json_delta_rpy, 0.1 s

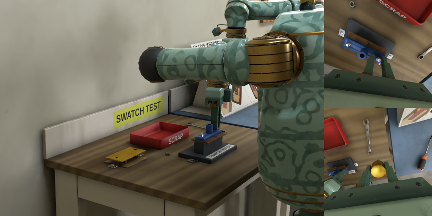R 406 -287 1061, 1 1 -100, 0 -100 -1, 37. L 352 -68 940, 0 0 -100, 26 -97 0, 21. Base. Camera -387 1345 1387, 54 -81 -24, -83 -56 1

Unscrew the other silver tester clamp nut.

{"right": {"grip": 0.29}, "left": {"position": {"x": -0.4, "y": 0.1, "z": -0.3}, "rotation": {"roll": 0.0, "pitch": 0.0, "yaw": -11.5}}}
